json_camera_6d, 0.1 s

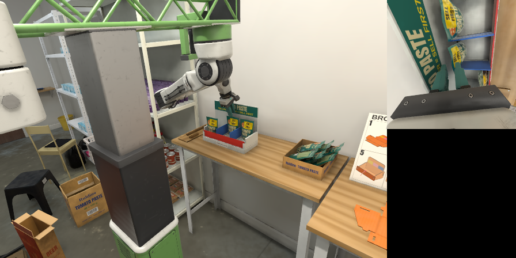R 233 -100 1349, 34 74 58, -64 63 -44, 20. Base. Camera 631, -9 -92 -38
{"arm": {"position": [0.233, -0.100, 1.349], "rotation": [0.693, 0.217, -0.687, -0.636, 0.633, -0.441], "gripper": 0.020}, "base": [0.000, 0.000, 0.000]}

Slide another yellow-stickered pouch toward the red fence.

{"arm": {"position": [0.236, -0.083, 1.358], "rotation": [0.694, 0.219, -0.686, -0.637, 0.633, -0.441], "gripper": 0.020}, "base": [0.000, 0.000, 0.000]}
